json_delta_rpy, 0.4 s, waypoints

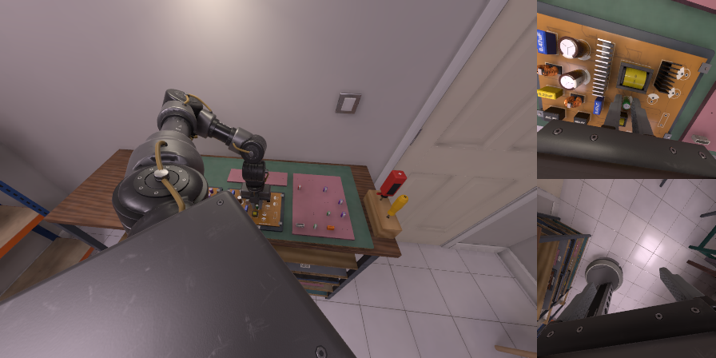R 451 -444 385, 0 0 -100, 0 -100 0, 110. L 323 457 48, 0 0 -100, 74 -67 0, 18. Base. Head 54 47. Camera 97 65 688, 40 56 -73, 81 -59 0

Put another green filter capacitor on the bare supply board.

{"right": {"position": {"x": 0.0, "y": 0.0, "z": 0.1}}, "left": {"position": {"x": 1.1, "y": -2.0, "z": 20.9}, "rotation": {"roll": 0.0, "pitch": 0.0, "yaw": 0.7}}, "head": {"pan": -0.2, "tilt": 0.0}}
